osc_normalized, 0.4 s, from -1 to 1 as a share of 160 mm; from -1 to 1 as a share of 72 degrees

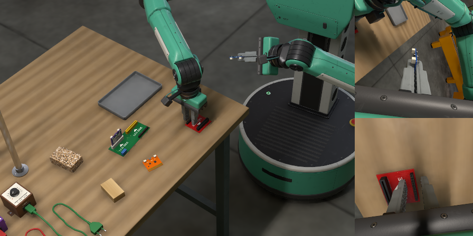R 668 -180 17, 0 0 -100, -15 -99 0, 24. L 538 -58 229, -8 -90 -44, -63 -29 72, 1. Camera 1812 534 1427, -58 -39 -72, -50 86 -6

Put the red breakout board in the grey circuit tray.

[-0.002, -0.002, -0.004, 0.000, 0.000, 0.000, 1.00, 0.000, 0.000, 0.000, 0.000, 0.000, 0.000, 1.00]
